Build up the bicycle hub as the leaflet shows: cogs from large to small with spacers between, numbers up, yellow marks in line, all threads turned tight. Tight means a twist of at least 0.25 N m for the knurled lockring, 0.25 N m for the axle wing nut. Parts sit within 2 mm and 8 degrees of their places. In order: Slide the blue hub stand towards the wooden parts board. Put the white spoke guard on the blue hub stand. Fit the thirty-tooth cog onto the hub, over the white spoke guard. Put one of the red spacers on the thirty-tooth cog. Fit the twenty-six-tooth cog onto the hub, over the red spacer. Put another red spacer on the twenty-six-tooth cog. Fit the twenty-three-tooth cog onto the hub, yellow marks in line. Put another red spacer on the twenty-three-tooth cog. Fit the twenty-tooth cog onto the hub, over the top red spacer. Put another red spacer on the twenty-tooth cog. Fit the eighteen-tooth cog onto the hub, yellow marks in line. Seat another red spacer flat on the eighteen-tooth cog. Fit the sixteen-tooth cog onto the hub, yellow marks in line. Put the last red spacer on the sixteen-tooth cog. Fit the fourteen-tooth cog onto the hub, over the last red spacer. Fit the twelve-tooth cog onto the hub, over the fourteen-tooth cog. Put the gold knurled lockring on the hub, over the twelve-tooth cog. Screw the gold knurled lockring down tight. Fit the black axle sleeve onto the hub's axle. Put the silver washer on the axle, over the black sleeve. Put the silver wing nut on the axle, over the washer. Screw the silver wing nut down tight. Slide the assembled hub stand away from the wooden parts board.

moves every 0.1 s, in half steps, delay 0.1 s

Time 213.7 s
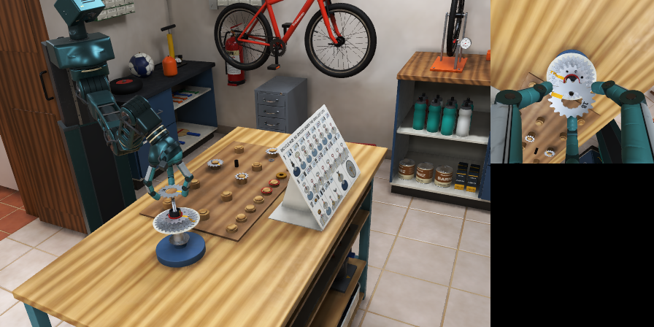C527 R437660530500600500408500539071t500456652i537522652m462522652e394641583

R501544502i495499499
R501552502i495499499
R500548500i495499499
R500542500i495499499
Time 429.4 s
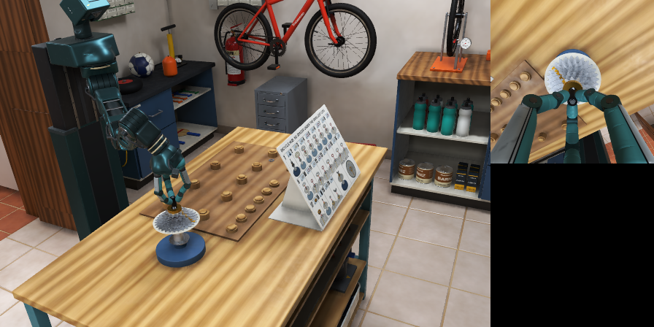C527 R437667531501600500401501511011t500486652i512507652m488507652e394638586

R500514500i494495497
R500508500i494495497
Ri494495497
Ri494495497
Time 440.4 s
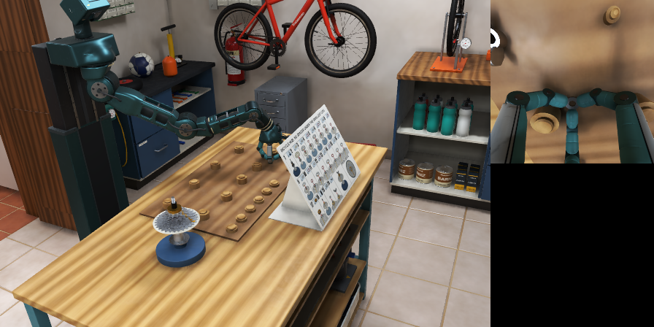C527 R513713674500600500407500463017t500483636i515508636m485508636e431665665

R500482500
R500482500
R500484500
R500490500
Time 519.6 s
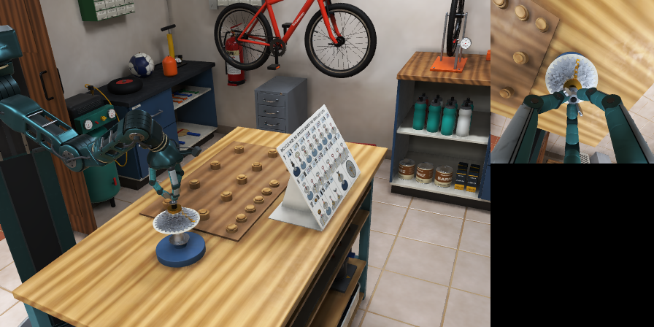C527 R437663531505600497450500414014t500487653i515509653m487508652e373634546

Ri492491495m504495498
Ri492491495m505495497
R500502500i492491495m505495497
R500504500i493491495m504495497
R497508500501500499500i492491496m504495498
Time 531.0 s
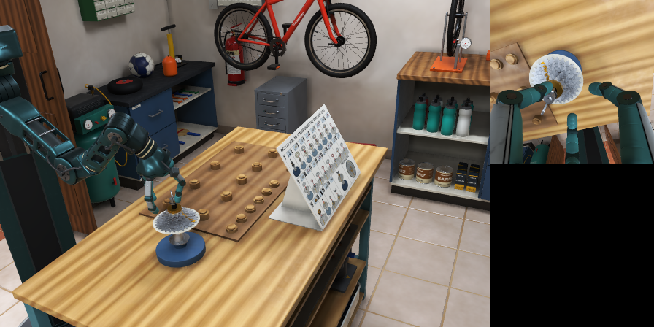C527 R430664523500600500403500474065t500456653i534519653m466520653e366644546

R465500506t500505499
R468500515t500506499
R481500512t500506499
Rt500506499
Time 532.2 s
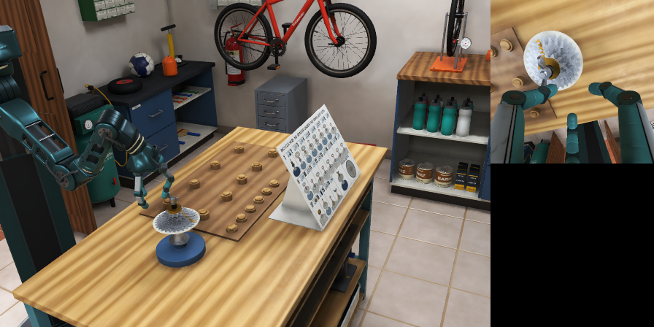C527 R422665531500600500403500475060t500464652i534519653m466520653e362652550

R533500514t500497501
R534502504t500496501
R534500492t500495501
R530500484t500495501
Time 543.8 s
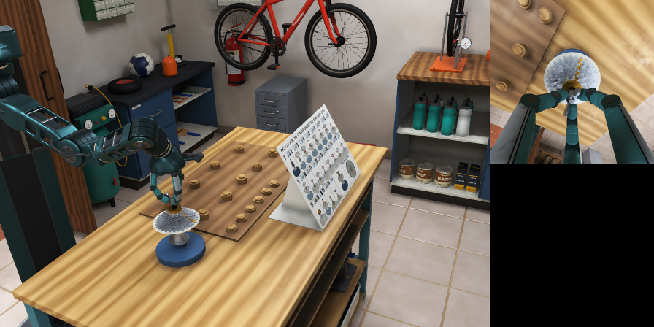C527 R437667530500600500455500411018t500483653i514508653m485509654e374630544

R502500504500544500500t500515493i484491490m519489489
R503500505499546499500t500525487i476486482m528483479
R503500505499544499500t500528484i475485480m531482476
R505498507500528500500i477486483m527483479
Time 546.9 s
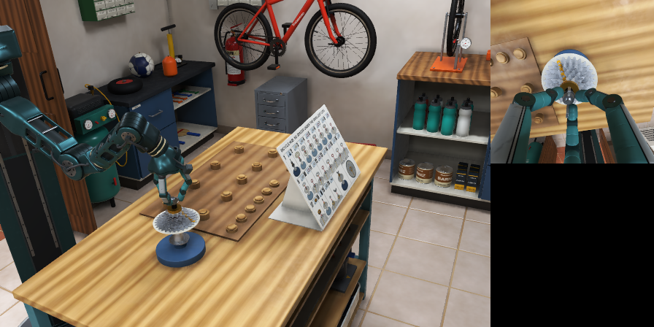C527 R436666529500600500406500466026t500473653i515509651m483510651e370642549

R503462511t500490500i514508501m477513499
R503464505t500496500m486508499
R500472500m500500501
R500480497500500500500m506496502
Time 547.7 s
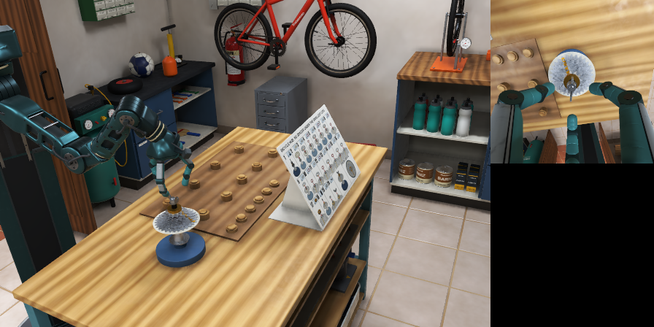C527 R437656530500600500406500466065t500459652i534520652m464521652e372637548

R501500501
R499500501
R492498512496502496500
R483498522491504492500
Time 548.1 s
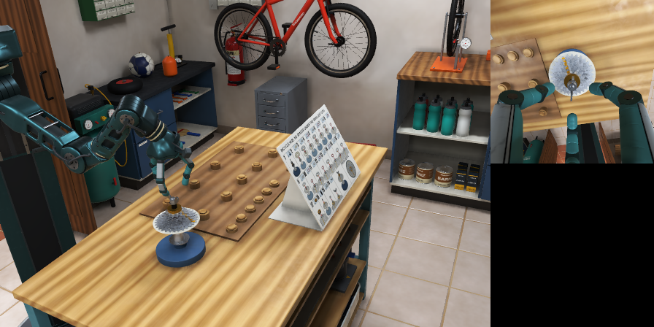C527 R437655531500600500406500466064t500459652i534520652m465520653e373637548

R474498538485508487500
R466498547481510483500
R462504552478512480500
R462512552478514480500
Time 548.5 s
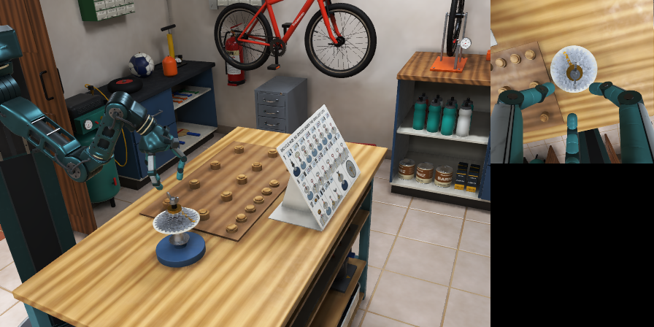C527 R431655539512599487405507471064t500459652i534520652m465520653e368648555

R466520550476514479500
R469528544476512479500
R473540540478512480500
R476548533478514480500
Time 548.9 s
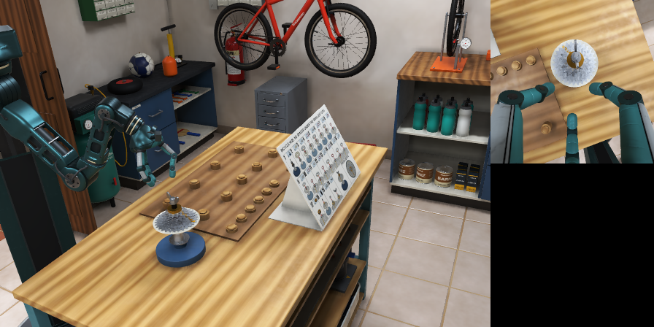C527 R424660549525592469404519478064t500459652i534520652m465520653e358663569

R483552522479512481500
R490548515482510484500
R495530509490506491500
R497510503
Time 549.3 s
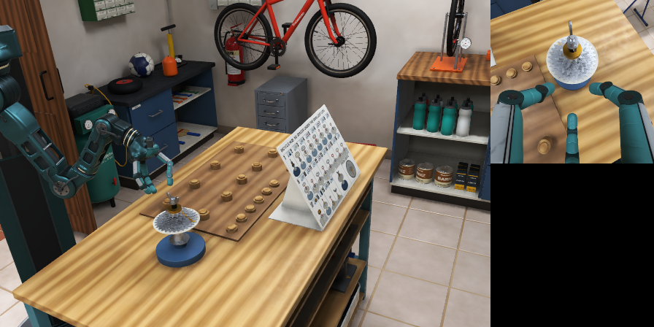C527 R421670553533582454406528483064t500459652i534520652m465520653e341674579

R500502500
hold
R500502500
R500508500e500508500
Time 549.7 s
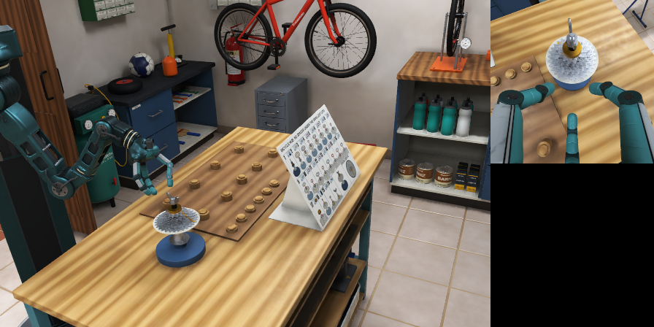C527 R421670553533582453406529483064t500459652i534520652m465520653e339675580

R500520500e500522500
R500536500e500536500
R500548500e497544500
R500554500e494546500
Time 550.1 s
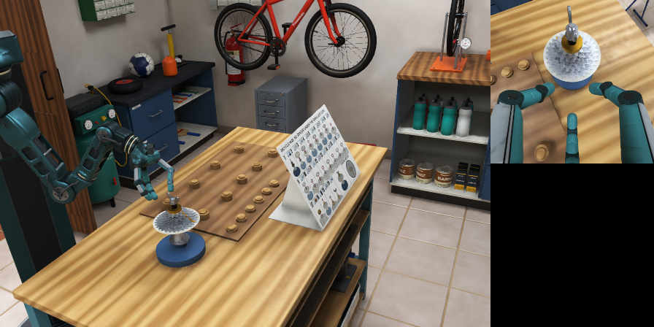C527 R421676553533582454406529483064t500459652i534520652m465520653e339680580

R500548500e494544500
R500542500e497542500
R500538500e500540500
R500538500e503540500
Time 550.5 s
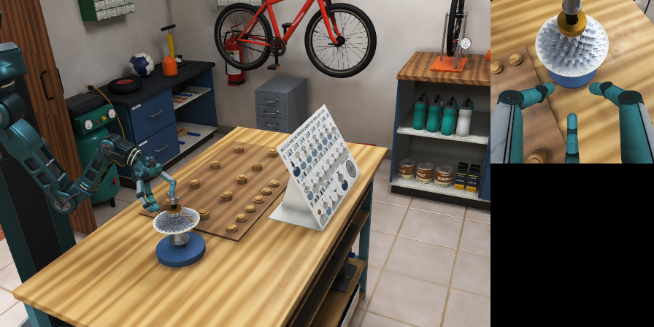C527 R421687553533582454406529483064t500459652i534520652m465520653e338689580

R500540500e500542500
R500540500e500542500
R500538500e501540499
R500532500e506538500
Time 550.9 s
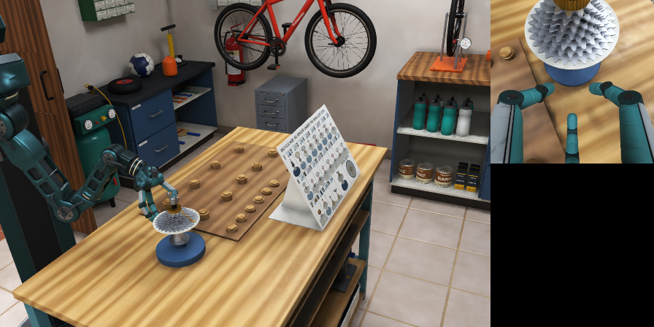C527 R421695553533582454406529483064t500459652i534520652m465520653e338698580

R500518500e508528500
hold
hold
hold
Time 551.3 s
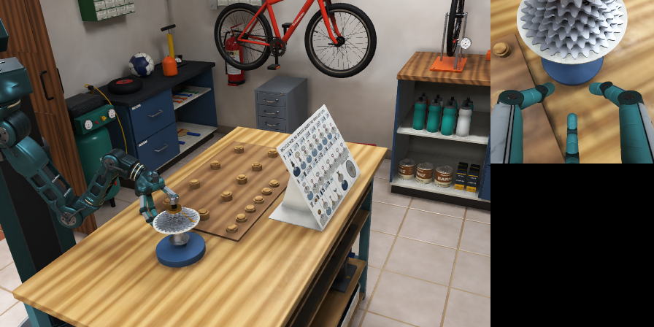C527 R421699553534582454406529483064t500459652i534520652m465520653e339704580

hold
hold
Rm507496502
Rm510494499
Rm514492496
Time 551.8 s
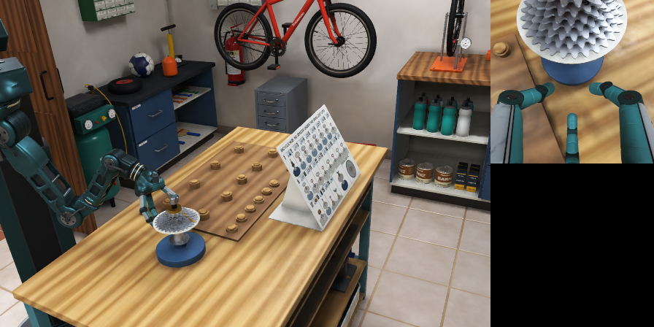C527 R421699553533582454406529483063t500459652i534520652m466520653e339704580

Rm514492495
Rm514492494
Rm513492493
Rm513492492
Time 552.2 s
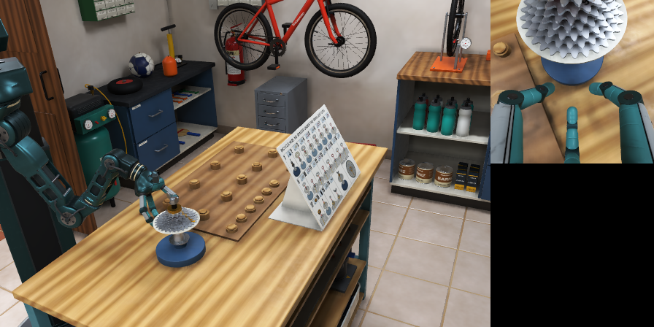C527 R421699553533582454406529483050t500459652i534520652m483510649e339704580

Rm512493492
Rm512493491
Rm511494490
Rm511494490
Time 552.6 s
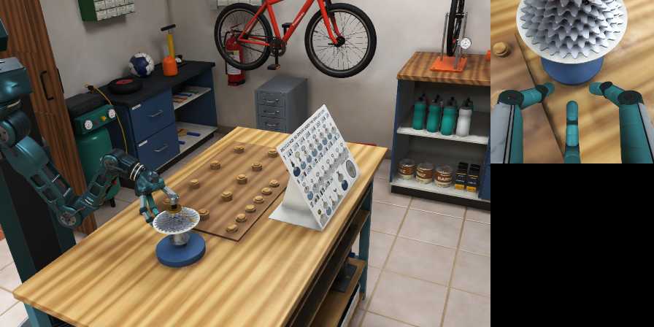C527 R421699553533582454406529483039t500459652i534520652m498501639e339704580

Rm510494489
R500502500m509495488
R499518499m509495489
R500534497499500501500
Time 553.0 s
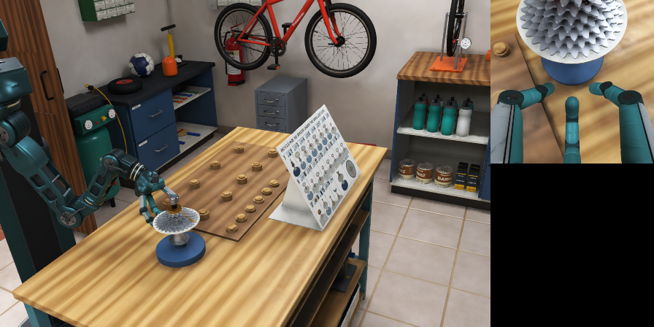C527 R421699553533582454406529483045t500459652i534520652m510494626e339704580

R501544499
R500548500
R499540501
R500530500
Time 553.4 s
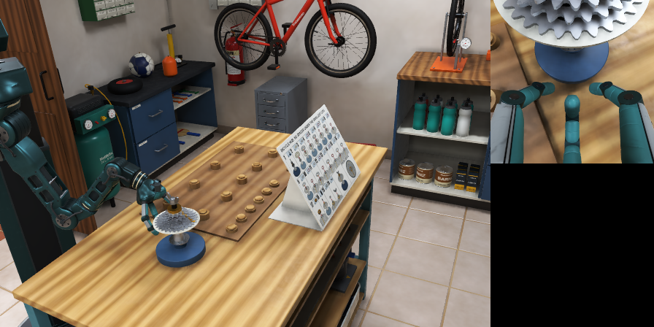C527 R421708553533582453406528483049t500459652i534520652m516491619e333706580

R504520496
R505512491
R506506490
R509500487
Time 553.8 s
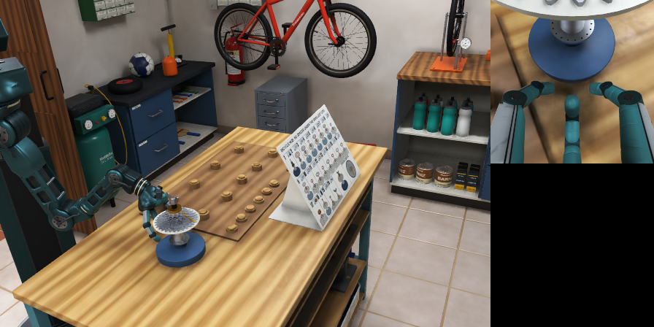C527 R421712552533582453406528483049t500459652i534520652m516491619e331707580

R510498485
R510500485
R512500484
R517500475
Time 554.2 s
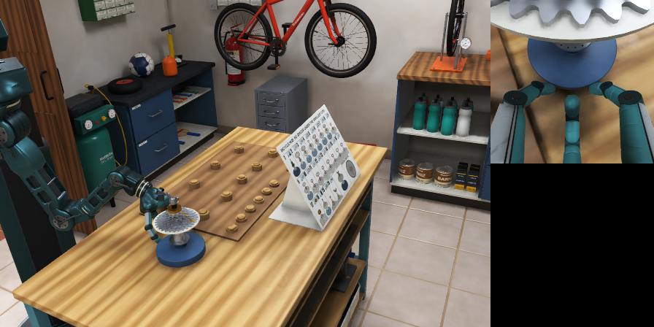C527 R423713550533582453406528483049t500460652i534520652m516491619e333706579

R525500463
R533500454
R537502447
R530502452
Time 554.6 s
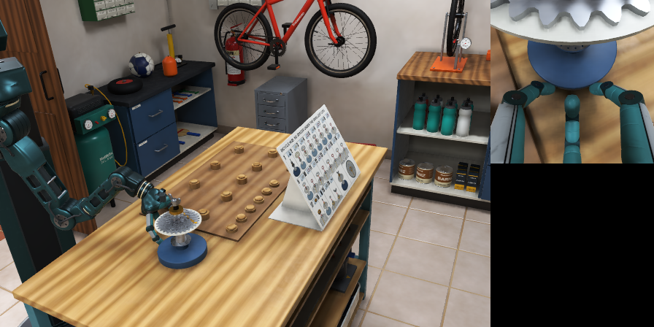C527 R426713547533582454406528483049t500460652i535520652m516491619e335705578

R524500458
R522500463
hold
hold
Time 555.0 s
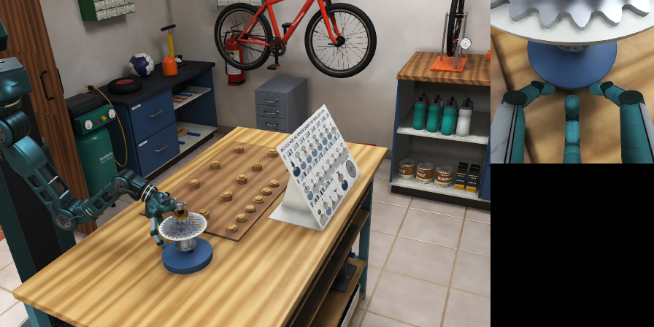C527 R429713541533582454406528483049t500460652i535520652m516491619e339704575

hold
R513502477
R517502472499500499500
R525500460
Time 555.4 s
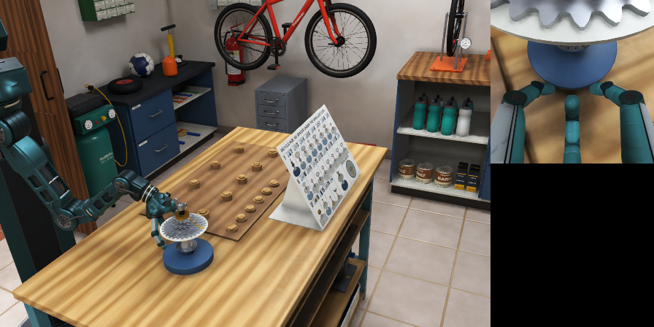C527 R430713541533582454406528483049t500460652i535520652m516491619e339704575

R533500451
R539502441
R538502443
R535502443
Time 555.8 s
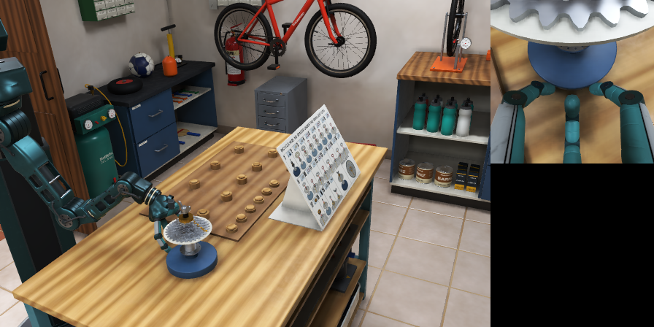C527 R434712535533582454406528482049t500460652i534520651m516491619e342702572

R536502441
R539502438
R540502437
R540502437
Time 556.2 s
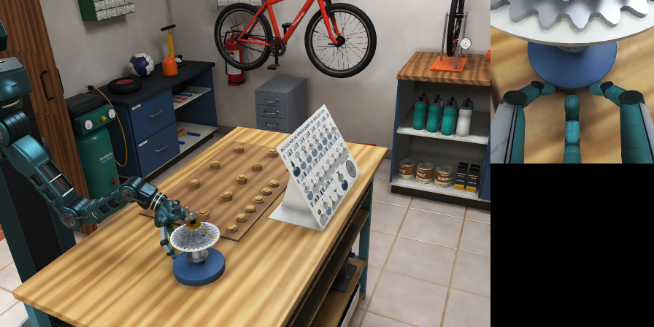C527 R440712527533582454406528482049t500460652i534520651m516491619e348698568

R539502438
R537502437
R537502437
R537502437
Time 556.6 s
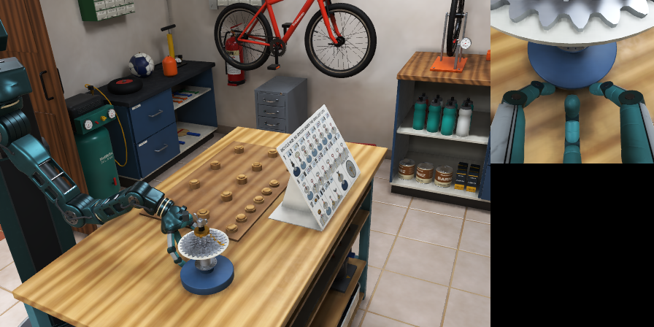C527 R446712518533582454406528482049t500460652i534520651m516491619e353693563

R539502438
R537502437
R537502437
R536502438
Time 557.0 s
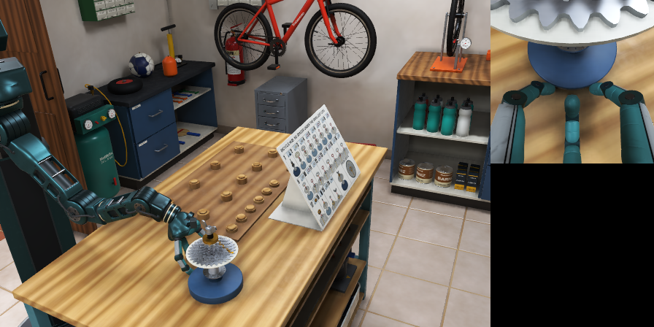C527 R453712509533582454406528482049t500460652i534520651m516491619e359687558

R535502443
R532502446
R530502449
R527502452
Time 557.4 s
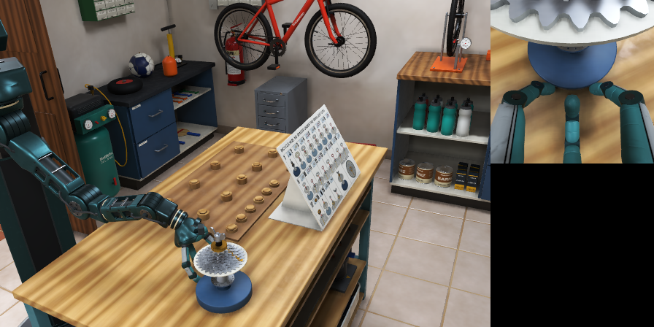C527 R459712501533582454406528482049t500460652i534520651m516491619e365679553

R524502455
R522502460
R518502465
R514502469
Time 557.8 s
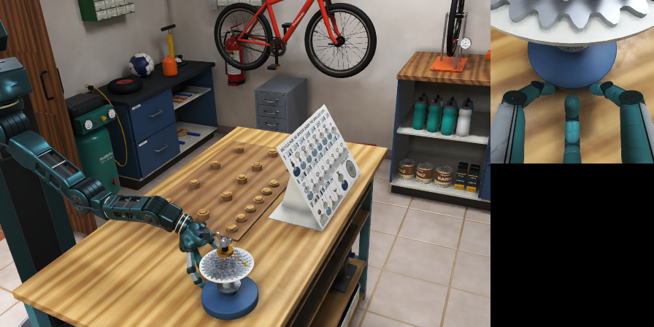C527 R463712496533582454406528482049t500460652i534520651m516491619e369672549

R510502474
R506502478
R503502484
R497500495
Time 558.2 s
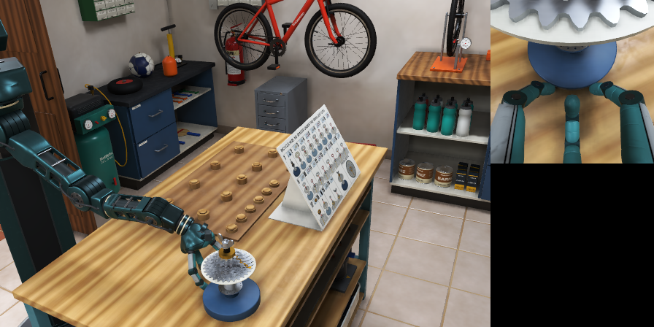C527 R463712495533582454406528482049t500460652i534520651m516491619e370670548

R488494505
R478480518
R475464531
R478446534
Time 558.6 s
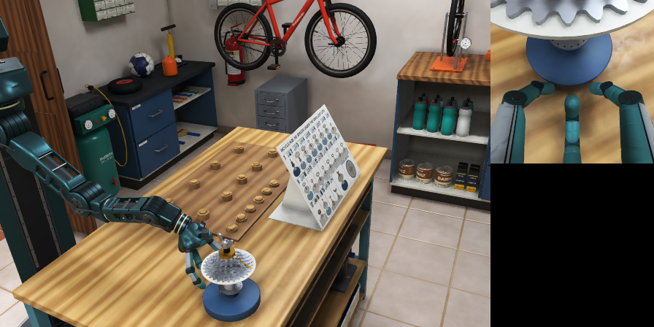C527 R461711496533582453406528482050t500459652i535520652m516491619e367676550

R483440531
R491462516
R496488504
R499500499
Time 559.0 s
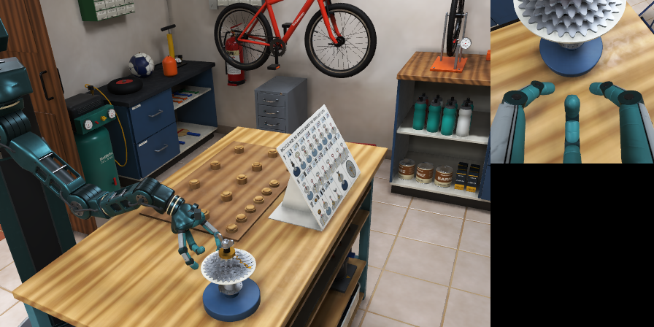C527 R457700502534582453406529482050t500459652i535520652m516491619e365679553

hold
R499496501t500495501i514508500m485509517
R492480509501500501500t500482501m442534534
R484460521504500504500t500485500
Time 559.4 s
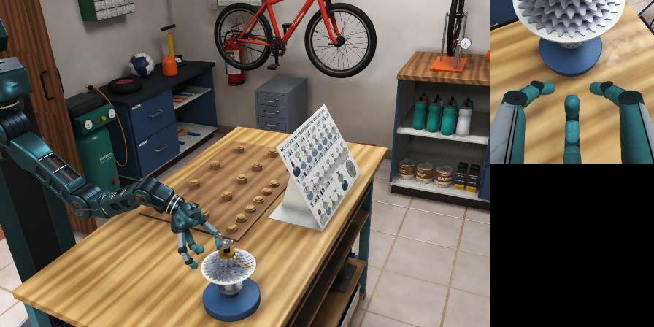C527 R457700502533582453406528482050t500459653i537521653m514492622e365679553

R478438534510500506500t500487500m456525516
R471422541515500510500t500497499m475514502
R467412546516500512500t500500499
R466412550518500513500
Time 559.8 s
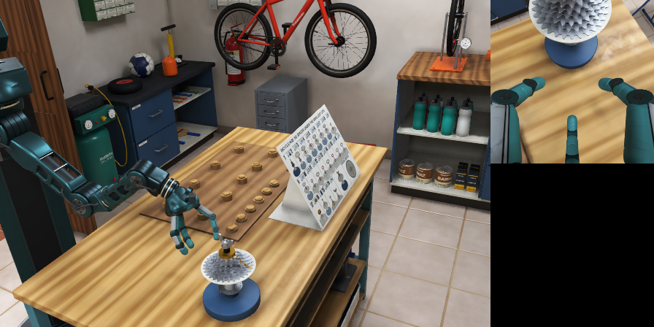C527 R452688509530586459405525484091t500442654i548528652m458524653e367677553

R465412552518502513500
R463414550516502515500
R466424547515500513500
R471432541516500512500
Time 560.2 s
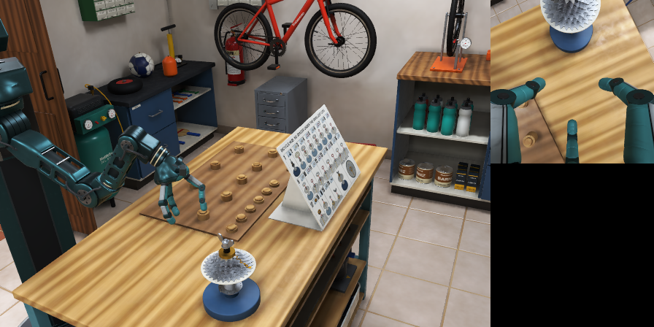C527 R444670520522593470403518487096t500443653i548528652m451528653e373668553

R479450530513500509500
R487470518509500508500
R495486509
hold
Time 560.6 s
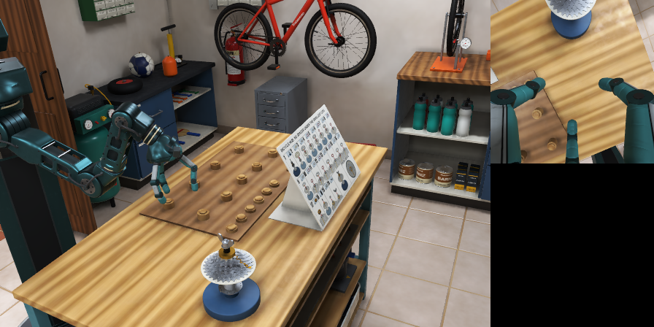C527 R439659527515596478402513488096t500443653i548528652m451528653e378659552

R500500500
hold
hold
hold
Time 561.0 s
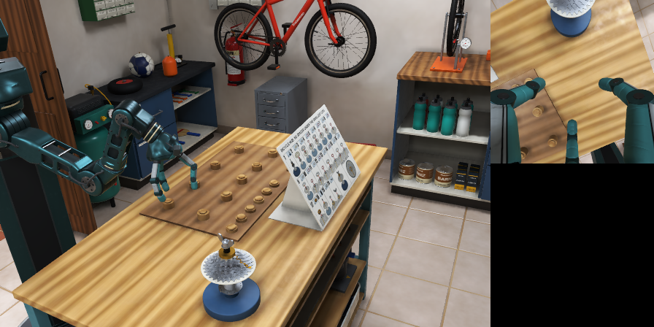C527 R439658527515597479401512489096t500443653i548528652m451528653e378658552

hold
hold
hold
hold
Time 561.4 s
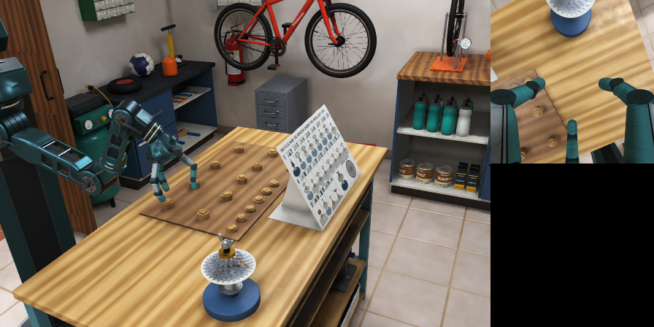C527 R439658527515597479401512489096t500443653i548528652m451528653e378658552

done
